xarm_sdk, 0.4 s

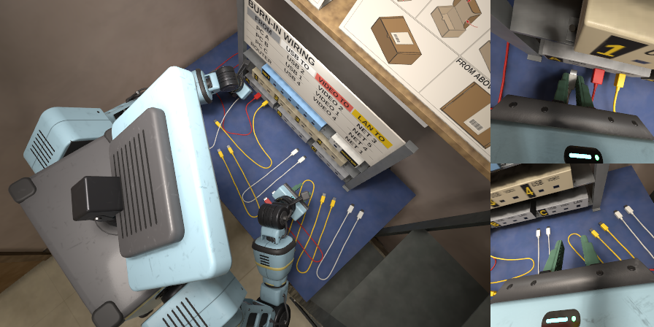R 454 -203 144, 76 -1 -65, 1 -100 2, 33. L 597 261 53, 46 0 -89, -1 -100 -1, 15. Base. Camera 168 -220 1166, 19 21 -96, 76 -65 0
right.set_servo_cartesian([454.0, -202.7, 144.3, 178.5, -49.1, 1.5])
right.set_gripper_position(255)
left.set_servo_cartesian([597.3, 260.8, 52.8, -179.6, -27.7, -1.0])
left.set_gripper_position(113)
base.move(0.0, 0.0, 0.0)

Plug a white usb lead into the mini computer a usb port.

right.set_servo_cartesian([454.0, -202.7, 144.4, 178.6, -49.2, 1.5])
left.set_servo_cartesian([607.8, 260.9, 53.0, -179.6, -27.7, -1.0])
left.set_gripper_position(0)
